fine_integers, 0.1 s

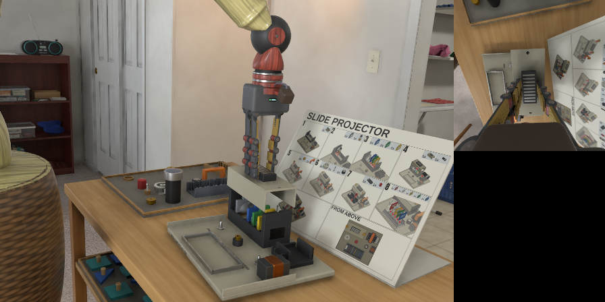R 549 -287 169, -1 0 -100, 97 -26 -1, 33. Base. Camera -126 -936 435, 64 73 -24, 76 -65 5
54864,-28733,16897,-24896,-19075,91,3311,0,0,0

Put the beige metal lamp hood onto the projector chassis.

54812,-28598,16464,-24971,-19136,109,0,-5,2,1
